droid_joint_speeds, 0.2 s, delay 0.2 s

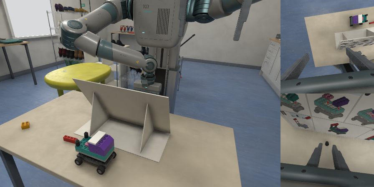R joints 75 4 -116 115 64 -73 -64, 358 56 802, 0 0 -100, 4 -100 0, 34. L joints 114 50 -95 108 109 -99 58, 551 287 1215, 0 0 -100, 0 -100 0, 128. Torso joints 782. Base. Camera 1050 301 1249, -84 -34 -42, -39 92 3

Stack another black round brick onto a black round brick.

[0.00, 0.00, 0.00, 0.00, 0.00, 0.00, 0.00, 0.73, 0.00, 0.00, 0.00, 0.00, 0.00, 0.00, 0.00, 0.00, 0.000, 0.000, 0.000, 0.00]
